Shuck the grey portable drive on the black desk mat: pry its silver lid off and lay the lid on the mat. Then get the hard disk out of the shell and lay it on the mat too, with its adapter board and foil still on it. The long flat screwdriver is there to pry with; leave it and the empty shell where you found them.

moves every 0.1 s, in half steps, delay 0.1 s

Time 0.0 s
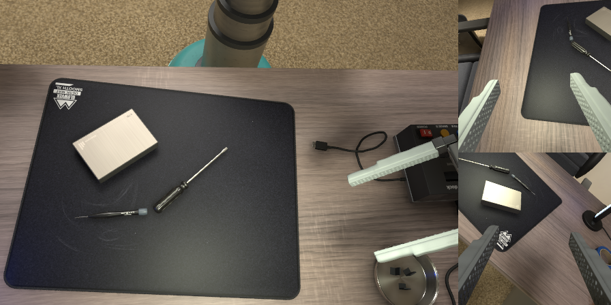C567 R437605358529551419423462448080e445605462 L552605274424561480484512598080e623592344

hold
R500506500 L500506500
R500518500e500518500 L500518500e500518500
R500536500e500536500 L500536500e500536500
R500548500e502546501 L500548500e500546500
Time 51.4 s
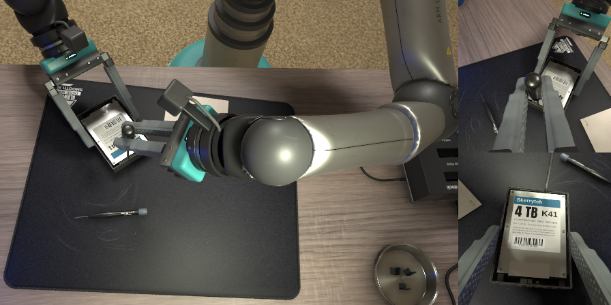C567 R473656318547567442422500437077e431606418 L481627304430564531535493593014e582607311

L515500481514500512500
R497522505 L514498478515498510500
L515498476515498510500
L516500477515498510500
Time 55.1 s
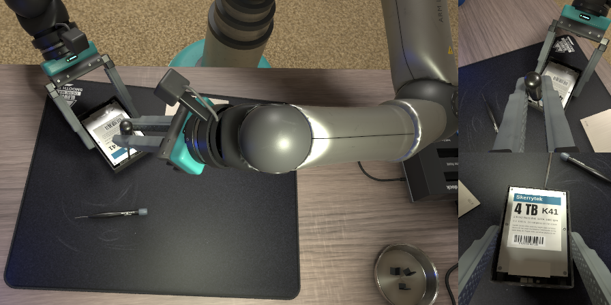C567 R473657318547566442422499437078e431607418 L480626305430565529534494594014e582606311

L516504479516498513500
L510504485510498507500
hold
hold
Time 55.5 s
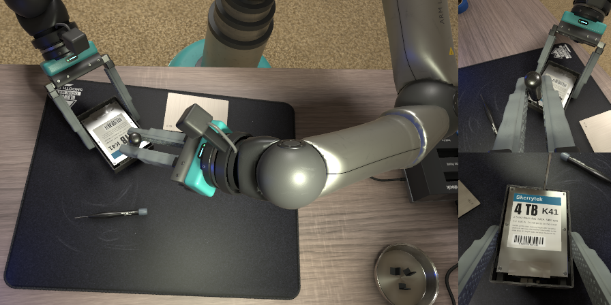C567 R473657318547567442422499437078e431606418 L483626302426557535535488593014e585608313

hold
L503502495
L503500495
R498522508 L503498495498498499500
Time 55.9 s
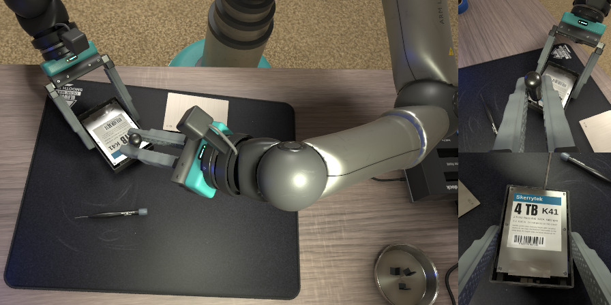C567 R473657318547567442423499437078e431607418 L483626302426557536535487593014e585608312

L503496495
hold
hold
L504496493500500500500
L505496491502500501500
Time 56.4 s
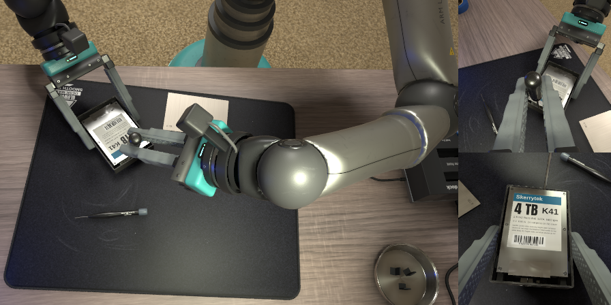C567 R473657318547566442423499437078e431607418 L483626302426557535534487593014e585608312

L506494489504498502500
L506492489504498502500
hold
hold
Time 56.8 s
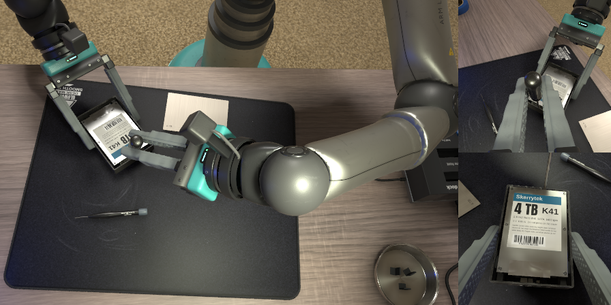C567 R473657318547566442423499437078e431607418 L483626301425555537535486593014e585608313

L504494493
hold
hold
L506494492501500503500
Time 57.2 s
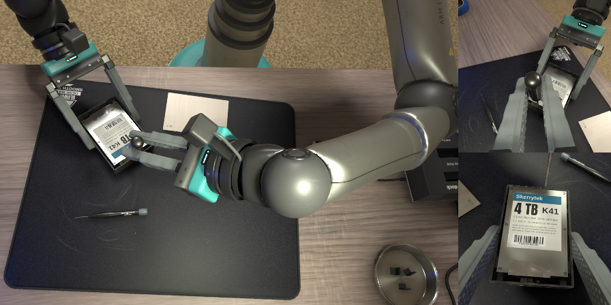C567 R473657318547566442423499437078e431607418 L483626301425555537535485593014e585609313

L507494490503500504500
L507498490505500503500
L506502489505500503500
hold
